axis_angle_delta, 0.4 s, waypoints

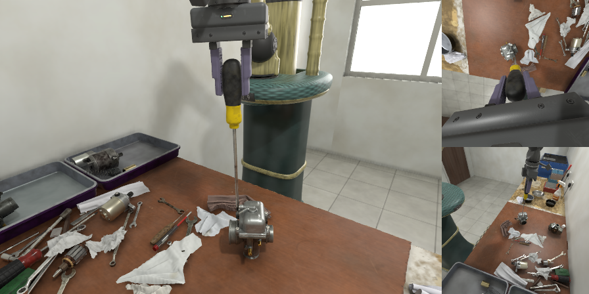R 566 241 348, -2 2 -100, 41 -91 -3, 33. Camera 925 499 437, -71 -57 -41, -61 79 -3

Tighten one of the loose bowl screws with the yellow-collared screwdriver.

position: -0.3 -0.1 -0.1; rotation: -0.01 0.01 -1.00 34.3; gripper: 2.4
